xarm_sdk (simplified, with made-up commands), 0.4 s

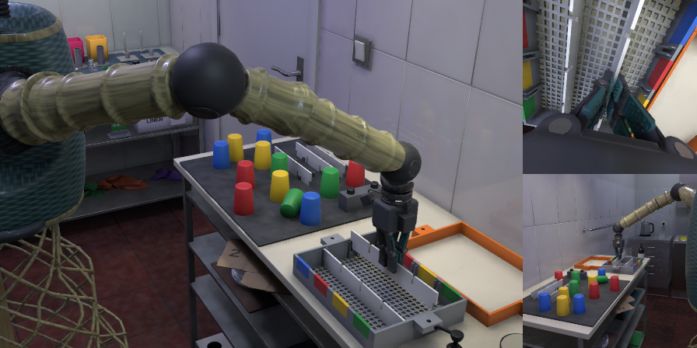R 810 -488 82, 1 -4 -100, 98 21 0, 3. Base. Camera 227 -1512 841, 25 87 -44, 96 -27 1
arm.set_servo_cartesian([810.2, -488.3, 82.1, 179.9, 2.3, 102.0])
arm.set_gripper_position(22)
base.move(0.0, 0.0, 0.0)

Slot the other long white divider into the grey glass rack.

arm.set_servo_cartesian([809.6, -487.3, 66.7, 179.9, 1.4, 102.0])
arm.set_gripper_position(0)
base.move(0.2, 0.0, 0.0)
